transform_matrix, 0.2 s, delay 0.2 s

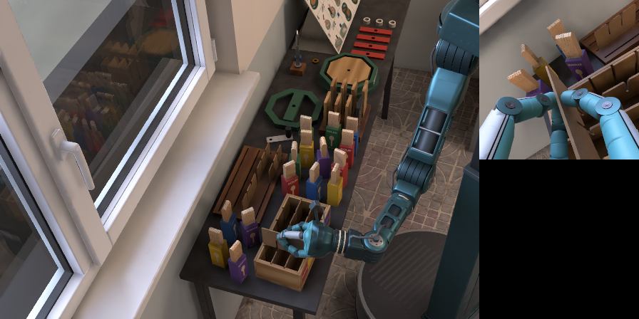R 158 560 160, 83 33 -45, -19 -59 -78, 1, tips 0 -9 150, 10 6 152, -5 3 151. Base. Camera -586 1179 1527, 56 -39 -73, -64 -76 -9
matrix: 0.532 -0.189 0.826 0.158 -0.731 -0.595 0.334 0.560 0.428 -0.781 -0.455 0.160; gripper: 0.001; thumb: 0.000 -0.009 0.150; index: 0.010 0.006 0.152; middle: -0.005 0.003 0.151
base: 0.000 0.000 0.000

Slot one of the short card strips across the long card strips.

matrix: 0.533 -0.192 0.824 0.159 -0.736 -0.585 0.339 0.560 0.417 -0.788 -0.453 0.157; gripper: 0.000; thumb: 0.000 -0.002 0.147; index: -0.003 -0.002 0.144; middle: 0.005 -0.003 0.144
